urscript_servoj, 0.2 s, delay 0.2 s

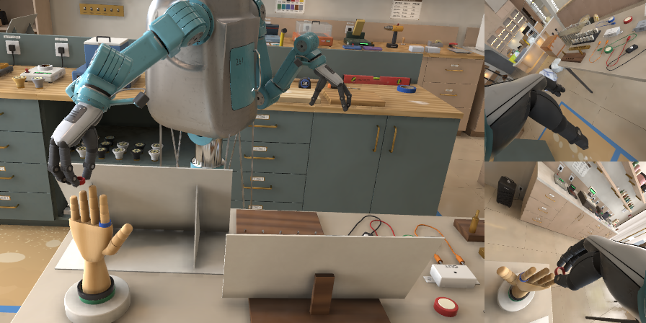R joints -41 39 77 110 26 -101 57, 75 -720 309, 0 0 -100, -23 -97 0, 16, tips 14 30 125, 24 60 126, 6 61 125. L joints 11 6 -15 141 -3 -112 15, 370 176 278, 0 0 -100, -100 0 0, 96, tips 15 12 123, 21 -106 124, 4 -106 125. Torso joints 449. Base. Camera 645 -1321 686, -33 86 -39, 92 38 5
servoj([-0.7179, 0.6792, 1.3468, 1.9184, 0.4563, -1.7557, 1.0021]) # right
rq_move(213) # right
set_thumb([0.014, 0.030, 0.125]) # right
set_index([0.024, 0.060, 0.126]) # right
set_middle([0.006, 0.061, 0.125]) # right
servoj([0.1833, 0.1037, -0.2698, 2.4644, -0.0444, -1.9520, 0.2690]) # left
rq_move(0) # left
set_thumb([0.015, 0.012, 0.123]) # left
set_index([0.021, -0.106, 0.124]) # left
set_middle([0.004, -0.106, 0.125]) # left
set_torso([0.449])
set_base([0.000, 0.000, 0.0000])

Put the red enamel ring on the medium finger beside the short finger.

servoj([-0.7079, 0.6322, 1.2745, 1.9051, 0.4306, -1.6793, 1.0356]) # right
rq_move(252) # right
set_thumb([0.016, 0.041, 0.122]) # right
set_index([0.023, 0.054, 0.124]) # right
set_middle([0.006, 0.058, 0.124]) # right
servoj([0.1836, 0.1037, -0.2698, 2.4651, -0.0445, -1.9531, 0.2691]) # left
